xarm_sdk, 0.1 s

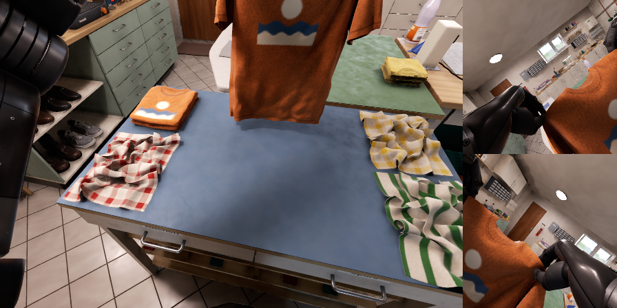R 721 -171 1325, 55 18 -81, 78 25 58, 0, tips 16 44 122, 21 58 125, 4 57 124, -13 54 122, -28 55 109. L 724 110 1349, 55 -19 -81, -77 27 -58, 0, tips 15 -45 123, 21 -56 126, 4 -52 124, -12 -49 122, -28 -51 110. Base. Head 9 46. Camera 89 12 1396, 67 10 -74, 15 -99 -1
right.set_servo_cartesian([720.8, -170.8, 1325.3, 144.5, -0.2, 107.7])
right.set_gripper_position(0)
right.move_thumb(15.9, 43.7, 122.1)
right.move_index(20.9, 57.8, 124.7)
right.move_middle(3.9, 57.4, 124.1)
right.move_ring(-12.6, 53.6, 121.6)
right.move_little(-27.8, 55.2, 109.0)
left.set_servo_cartesian([723.5, 109.9, 1349.4, -144.2, -0.1, -109.2])
left.set_gripper_position(0)
left.move_thumb(15.1, -44.6, 122.7)
left.move_index(21.0, -56.3, 125.6)
left.move_middle(4.0, -52.2, 124.1)
left.move_ring(-12.1, -49.2, 121.6)
left.move_little(-27.7, -51.1, 109.6)
base.move(0.0, 0.0, 0.0)
head.move(8.6, 45.7)

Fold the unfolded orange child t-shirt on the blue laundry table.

right.set_servo_cartesian([738.2, -170.7, 1325.0, 142.2, 0.2, 107.8])
right.move_thumb(16.7, 50.0, 119.0)
right.move_index(20.5, 51.6, 122.6)
right.move_middle(4.0, 55.7, 123.4)
right.move_ring(-12.6, 53.6, 121.7)
right.move_little(-27.8, 55.1, 109.0)
left.set_servo_cartesian([741.1, 109.9, 1349.1, -142.1, -0.1, -108.9])
left.set_gripper_position(4)
left.move_thumb(16.4, -53.3, 119.4)
left.move_index(20.3, -47.6, 122.5)
left.move_middle(4.2, -51.8, 124.0)
head.move(8.5, 45.7)
